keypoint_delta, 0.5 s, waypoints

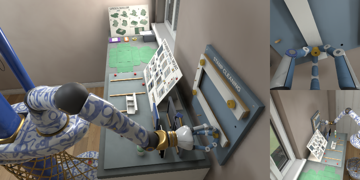R 278 580 366, 100 0 8, 6 -62 -78, 22, tips 0 -17 147, 18 10 147, -16 10 146. Base. Camera 801, -3 67 74, 100 4 0

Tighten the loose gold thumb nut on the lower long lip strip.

R500499499500466492498536513t500522487i471483481m526486483 B500500500
